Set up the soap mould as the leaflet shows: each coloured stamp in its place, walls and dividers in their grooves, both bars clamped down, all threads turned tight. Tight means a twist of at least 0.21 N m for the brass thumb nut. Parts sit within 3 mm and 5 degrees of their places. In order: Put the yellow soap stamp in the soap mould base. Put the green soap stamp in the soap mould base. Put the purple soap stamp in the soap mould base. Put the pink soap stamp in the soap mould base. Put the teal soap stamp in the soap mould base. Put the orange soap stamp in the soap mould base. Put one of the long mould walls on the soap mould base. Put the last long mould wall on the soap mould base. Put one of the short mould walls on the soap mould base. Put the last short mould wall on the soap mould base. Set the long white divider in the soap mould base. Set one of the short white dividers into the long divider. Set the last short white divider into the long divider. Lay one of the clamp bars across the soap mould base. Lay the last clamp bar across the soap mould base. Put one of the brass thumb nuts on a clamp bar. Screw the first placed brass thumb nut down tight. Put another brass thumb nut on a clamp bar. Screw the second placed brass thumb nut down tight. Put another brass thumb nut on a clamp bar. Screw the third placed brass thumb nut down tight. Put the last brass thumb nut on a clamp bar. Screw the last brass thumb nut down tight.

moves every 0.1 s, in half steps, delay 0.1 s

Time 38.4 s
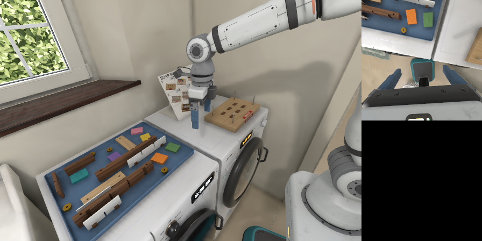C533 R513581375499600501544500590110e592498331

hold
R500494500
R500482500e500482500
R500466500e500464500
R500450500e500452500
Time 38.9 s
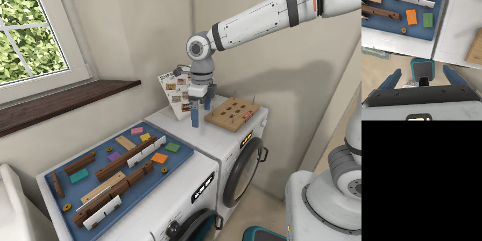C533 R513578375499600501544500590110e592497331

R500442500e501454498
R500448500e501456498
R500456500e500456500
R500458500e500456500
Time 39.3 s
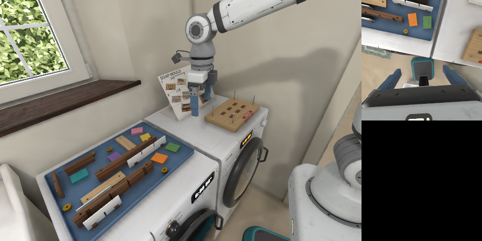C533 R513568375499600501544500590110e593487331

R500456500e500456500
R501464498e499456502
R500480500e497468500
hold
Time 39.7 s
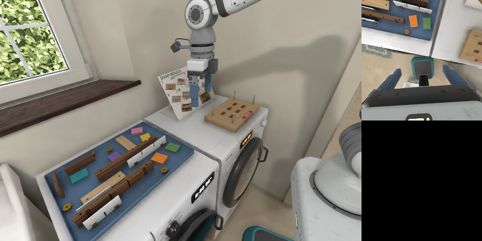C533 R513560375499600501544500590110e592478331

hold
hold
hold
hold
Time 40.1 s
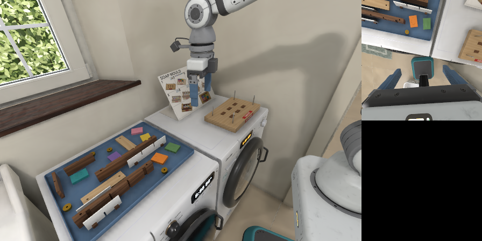C533 R513560375499600501544500590110e592477331

R487510510500504500460
R471524520502508501460
R450542537502512501460
R434554547500516503460
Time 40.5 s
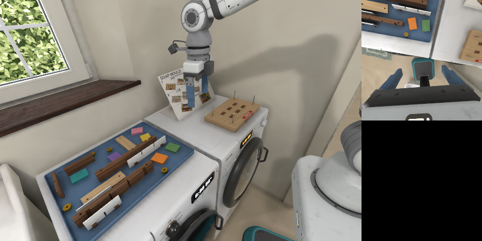C533 R509563377499600501548500588100e589477333

R426562553502518504467
R424566557502520504500
R422566558503520503500
R419566558503522503500
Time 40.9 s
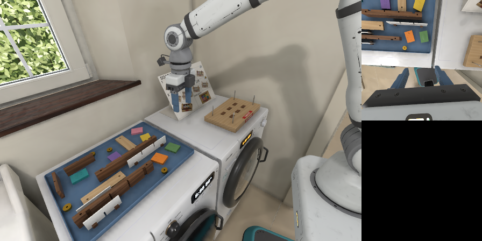C533 R495575388497600502559500581064e574484342

R419566558503522505500
R419566558503520505500
R422566558505520504500
R419566558505520504500
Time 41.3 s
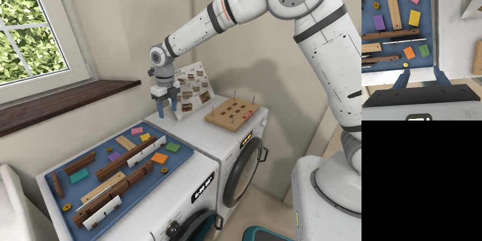C533 R479589400496600504570500572062e558495352

R419566558505520504500
R419564558505520504500
R419566558505520504500
R419566558505520504500
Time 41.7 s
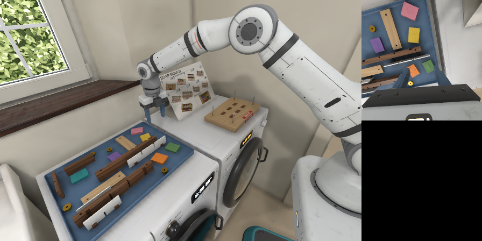C533 R463602412495600507579499561062e543512361

R424566557505520504500
R429564553505518504500
R445562543503514503500
R462560528503510503500
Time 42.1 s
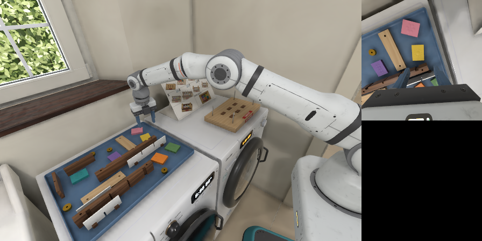C533 R448615423495599510587499550062e530537369

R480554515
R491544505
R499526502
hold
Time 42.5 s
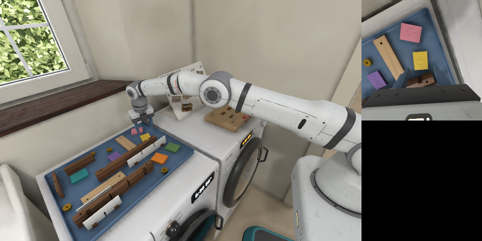C533 R444626426495599511588500547062e526553371

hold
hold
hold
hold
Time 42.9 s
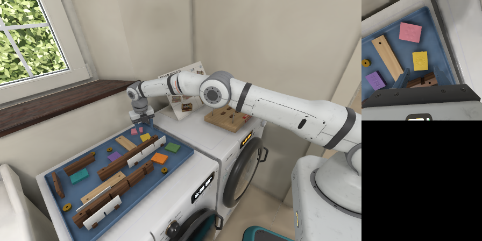C533 R444626426494599511588500547062e526553371

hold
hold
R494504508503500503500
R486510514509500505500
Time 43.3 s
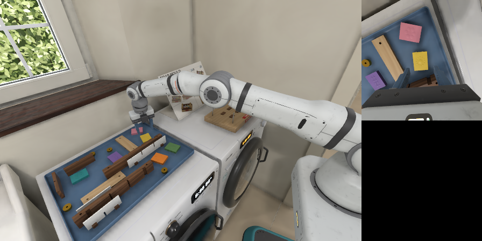C533 R444626426494599511588500547062e526553371

R486530514509500505500
R491548508507500503500
R496556505
R499550502
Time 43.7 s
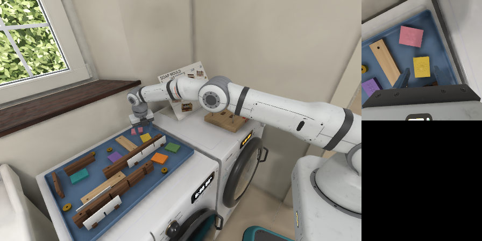C533 R442633428491598517588500547062e525557371

R500540500
R500528500
R500516500
hold
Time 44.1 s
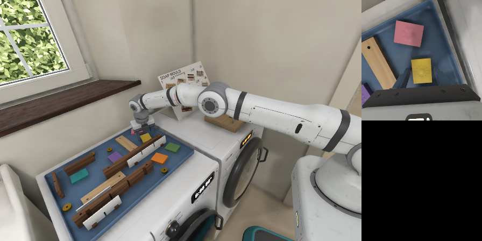C533 R442641428491598517588500547062e525562372

hold
R500498500500500500460
R500498500500500500460
R500500500500500500460
R503500500500500500460
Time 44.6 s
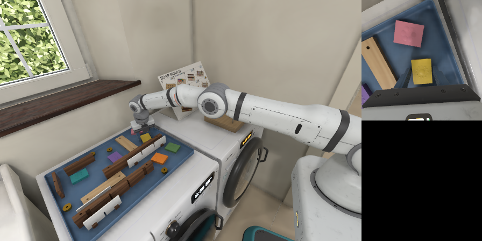C533 R441641428491598517588500547053e524563372

R501500498500500500490
R500500500500500500490
R500500500500500500490
hold
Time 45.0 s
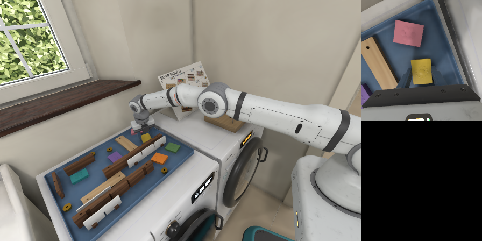C533 R442641428491598517588500547049e524563372

hold
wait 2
R500480500
R500460500
R500438500
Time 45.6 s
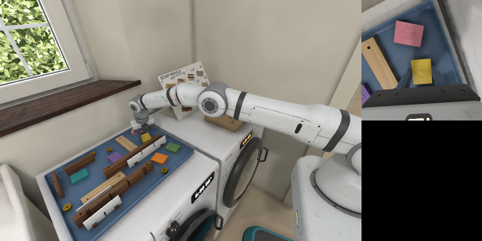C533 R441639428491598517588500547049e525562372

R503434500
R503428503
R509432505500502500500
R522434510500506500500
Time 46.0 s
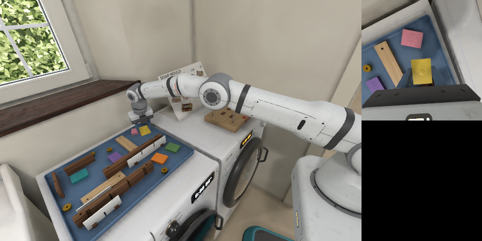C533 R442626429491598517588500547049e526555371

R541444520500510500500
R566458533500516500500
R587476545500522500500
R602488552498526499500
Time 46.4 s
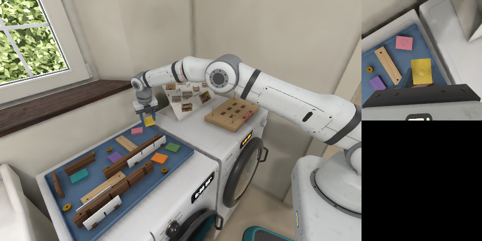C533 R452616433492598518592500539049e531541372

R607496553498528499500
R607498553500528500500
R605498551500526500500
R607496553500526500500
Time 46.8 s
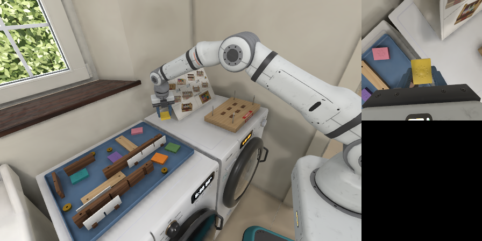C533 R473615444496598519598500521049e541527377

R605498554501526498500
R605498554501526498500
R604498553498528499500
R605498551500528500500
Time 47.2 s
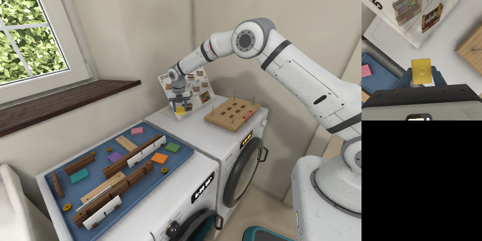C533 R494615455499598519600500503049e551520381

R605498551500526500500
R605498551501526498500
R605498554500526497500
R605498554500526500500
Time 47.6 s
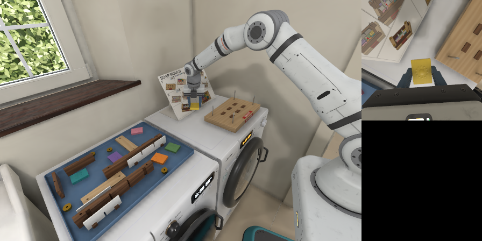C533 R516615465503598519599500484049e561516386

R604498553500528500500
R605498551500528500500
R604500553501526498500
R605498554501526498500
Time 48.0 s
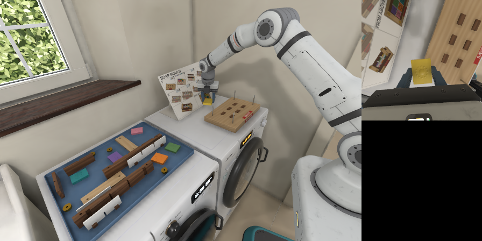C533 R537615476506598518594500466049e571515392

R604498553501526498500
R605498551500526500500
R605500551500526500500
R604500553500528500500
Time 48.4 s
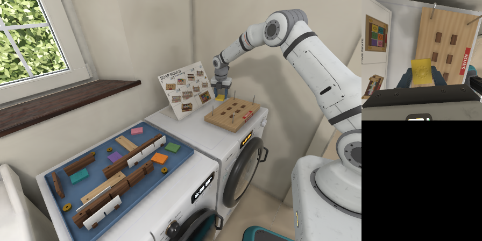C533 R558614487509598516586500449049e580517397

R601504550500526500500
R587512545501522498500
R572526535501518498500
R544544522501512498500
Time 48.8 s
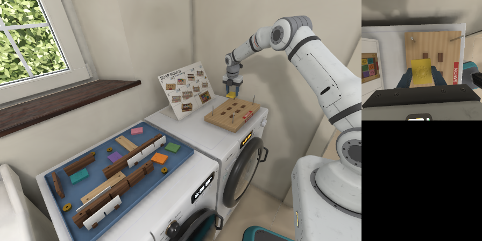C533 R578616496512598515576500435049e589522404

R522558510500506500500
R506558502
R502546501
R500528500
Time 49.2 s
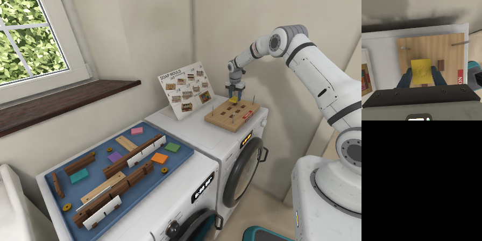C533 R582627498513598514573500432049e592528408

hold
hold
hold
hold
R504502498
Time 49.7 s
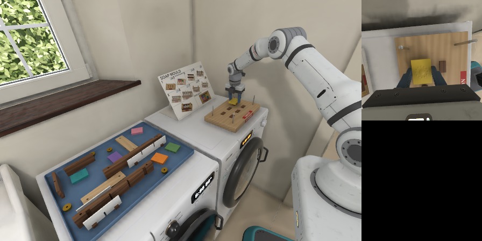C533 R582629499513598514573500432049e591530409

R507504498
R507508498
R503510500
R500514500
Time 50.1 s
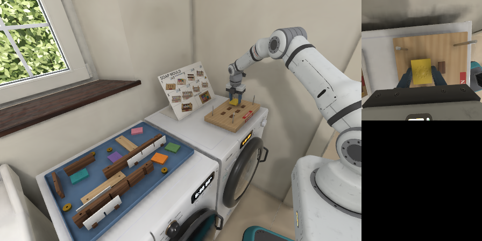C533 R583631498513598514574500432049e592530409

R500512500
R500512500
R501510498
R500508500
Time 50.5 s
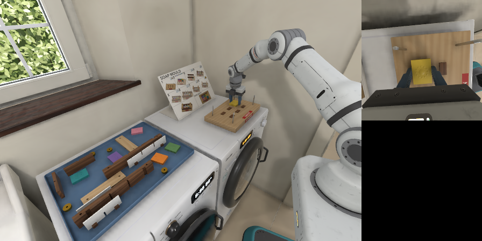C533 R583633498513598514573500432049e592531410

R500504500
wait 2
R500504500500500500510
R500504500500500500509
hold
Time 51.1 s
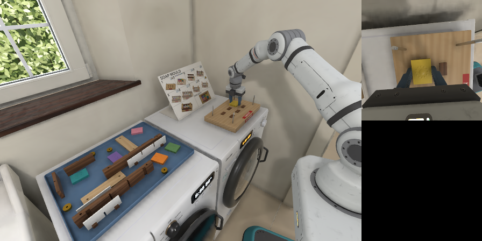C533 R583633498513598514573500432049e592532410

hold
hold
R500498500
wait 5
R500480500
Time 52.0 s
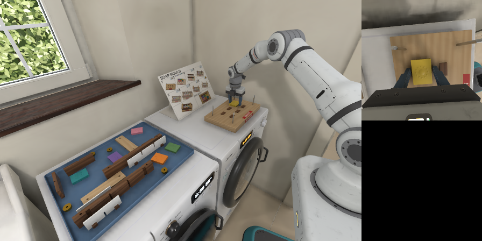C533 R583634498513598514573500432058e592532410

R498458499
R494434495500496500500
R484424485499492502503
R462430467499482502500
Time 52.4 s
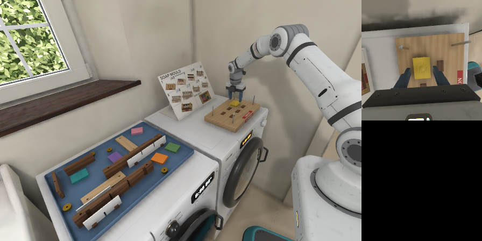C533 R582625498513598514575500434058e592528408

R440446447497470503500
R422470432496462502500
R415484424496458502500
R412494421496456502500
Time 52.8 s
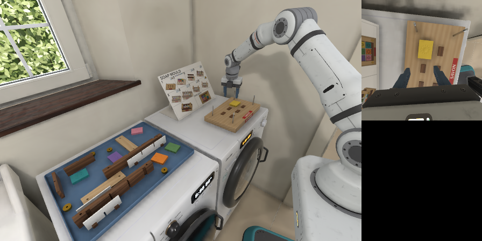C533 R570615487508599515587500451061e588516400

R413494420493456502500
R413496420493456502500
R412496421493456502500
R412494421494456501500
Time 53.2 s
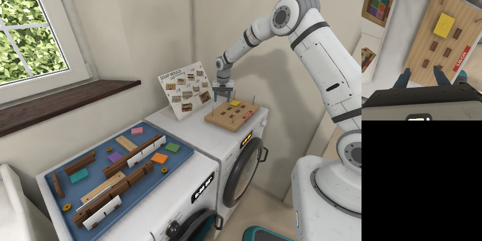C533 R552614471503599513598500480061e582508391

R415494421494456501500
R415494421494456501500
R415494421494456501500
R412494421494456501500
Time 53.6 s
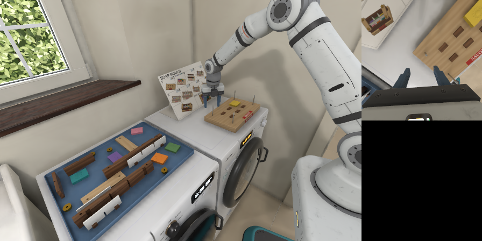C533 R534613455499599510599500511061e575504383

R413494420494456501500
R415496421496456499500
R415496421496456499500
R415496421494458498500
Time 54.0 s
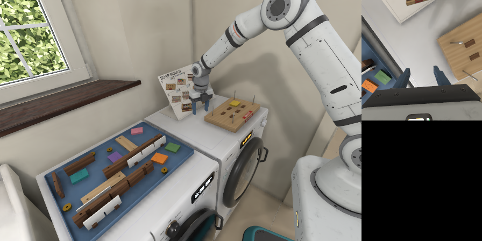C533 R516612439497600507591499541061e567502376

R415494421494458498500
R416494422496456499500
R416494422497456497500
R416496422497456497500
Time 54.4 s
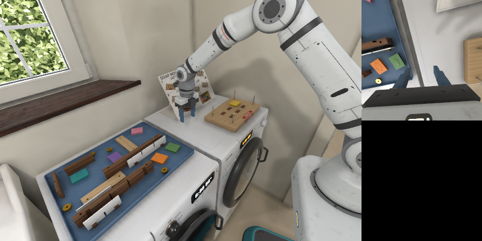C533 R499611423498600503575500567061e559503369

R419498425495458496500
R431510436497464497500
R446524449497472497500
R467544468498482499500
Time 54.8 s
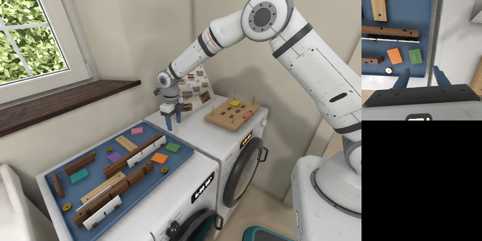C533 R483612409500600501554499584061e550506363

R483556483
R494556495499496502500
R498546499
R502528501
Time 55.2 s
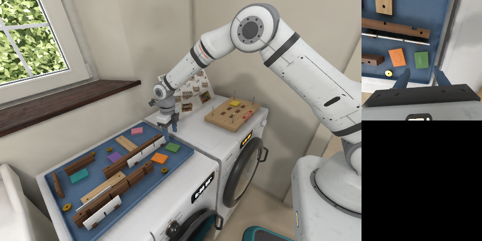C533 R480623405500600500548500588061e545512363

hold
hold
hold
hold
R498514499
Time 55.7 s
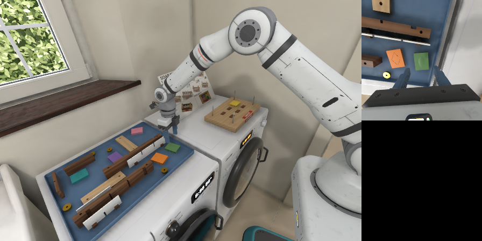C533 R480625406500600500548500588061e544513364

R497530500
R497546500
R499552502
R500550500
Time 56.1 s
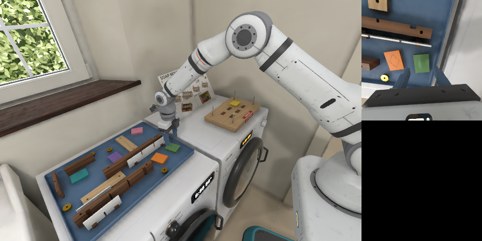C533 R479630406500600500548500588061e542516365

R501546498
R500536500
R501526498
R500512500
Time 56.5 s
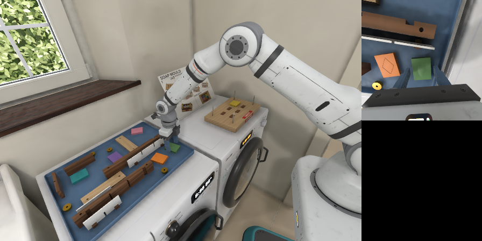C533 R479640406500600500548500588061e539521367

hold
hold
R500500500500500500460
R500500500500500500460
R500500500500500500460
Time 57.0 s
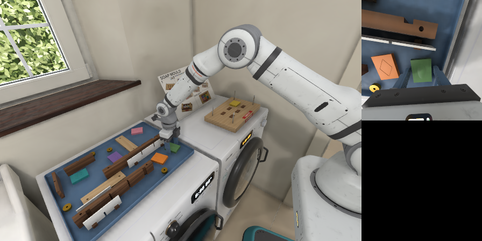C533 R479642406500600500548500588061e538522367

hold
R500500500500500500460
R500500500500500500490
R500500500500500500490
R500500500500500500490
hold
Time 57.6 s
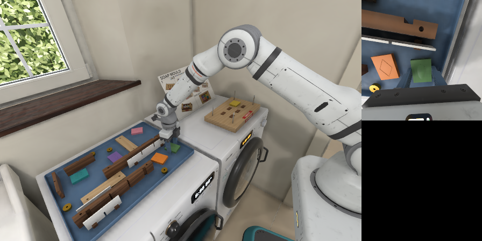C533 R479642406500600500548500588049e538522367

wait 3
R500480500
R500460500
R500438500
R503432500
R502428501
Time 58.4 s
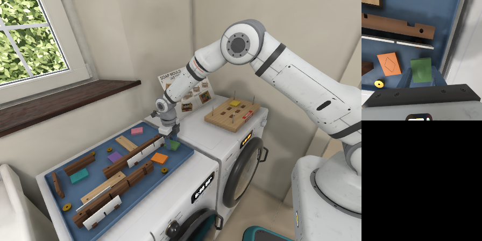C533 R479635406500600500548500588049e540519366

R506430505500498500500
R514432514500494500500
R528440525500488500500
R552458544500478500500
